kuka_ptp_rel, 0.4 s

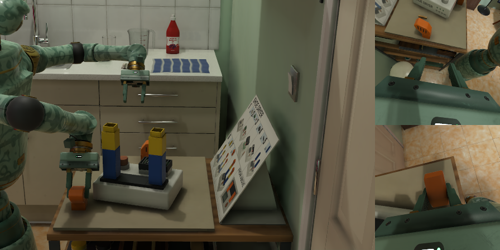R joints 111 36 -119 119 -149 126 121, 443 -275 63, 8 -59 -80, -99 -13 0, 40. L joints 82 74 -66 97 -81 90 -93, 496 307 174, 6 -71 -71, -100 -9 0, 57. Torso joints 244. Base. Camera 881 -1621 794, -8 93 -35, 99 10 2

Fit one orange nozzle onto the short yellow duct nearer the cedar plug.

R: PTP_REL {A1 0.41, A2 -0.05, A3 0.12, A4 0.18, A5 0.28, A6 0.31, A7 -0.18}
R: GRIP(0.0)
